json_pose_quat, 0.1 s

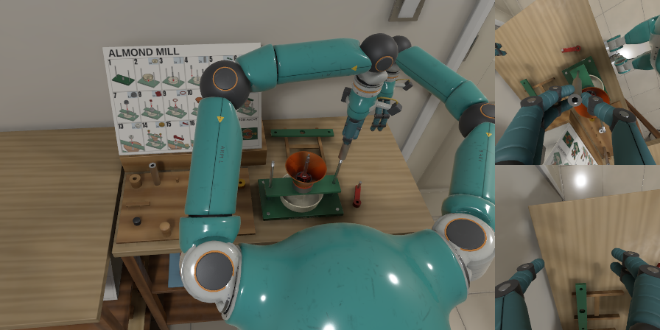R 644 -292 97, 0 0 -100, -100 7 0, 100, tips 0 -59 145, 12 58 147, -12 58 147. L 401 -110 258, 3 -1 -100, -86 51 -3, 7, tips 0 12 145, 12 -12 146, -12 -13 146. Base. Camera -191 207 890, 63 -8 -77, -9 -100 2
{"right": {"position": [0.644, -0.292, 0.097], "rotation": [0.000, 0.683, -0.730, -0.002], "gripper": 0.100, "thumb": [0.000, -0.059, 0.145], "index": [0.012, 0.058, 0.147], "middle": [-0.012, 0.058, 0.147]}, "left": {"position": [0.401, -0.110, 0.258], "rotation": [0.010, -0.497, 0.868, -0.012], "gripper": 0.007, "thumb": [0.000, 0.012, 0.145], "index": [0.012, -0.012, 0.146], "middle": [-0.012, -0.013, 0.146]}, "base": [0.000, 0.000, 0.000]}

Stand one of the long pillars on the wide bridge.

{"right": {"gripper": 0.086, "thumb": [0.000, -0.055, 0.145], "index": [0.012, 0.046, 0.147], "middle": [-0.012, 0.046, 0.147]}, "left": {"position": [0.402, -0.109, 0.243], "rotation": [0.011, -0.497, 0.868, -0.016], "gripper": 0.000, "thumb": [0.000, -0.005, 0.137], "index": [0.012, 0.002, 0.140], "middle": [-0.012, 0.001, 0.141]}}
